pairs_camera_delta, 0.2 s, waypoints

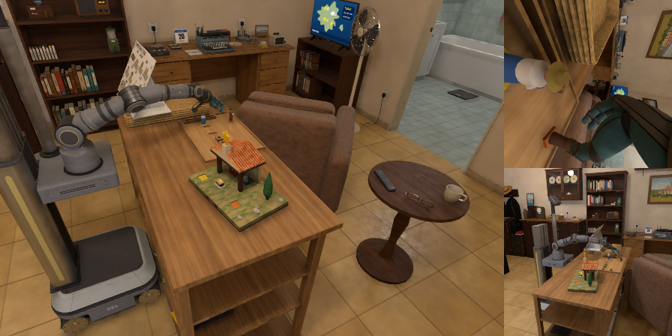R -154 -307 1591, 70 55 45, -7 -58 81, 32, tips 13 17 105, 18 62 105, 3 62 105. Base. Camera 752, 4 -82 -58

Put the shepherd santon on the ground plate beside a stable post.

position x=+4 y=+3 z=+2 grip=+1 thumb thumb_x=+0 thumb_y=+0 thumb_z=+0 index index_x=+0 index_y=+0 index_z=+0 middle middle_x=+0 middle_y=+0 middle_z=+0 | base forward=+0 left=+0 turn_left=+0.0
